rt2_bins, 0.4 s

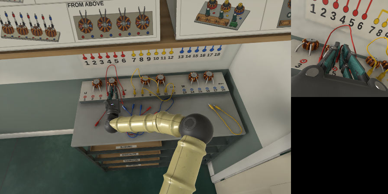R 860 102 99, 96 26 -1, 26 -96 1, 10. Base. Camera 302 -233 965, 53 13 -84, 20 -98 -3

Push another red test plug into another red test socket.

0 128 127 126 128 128 128 240 128 128 128
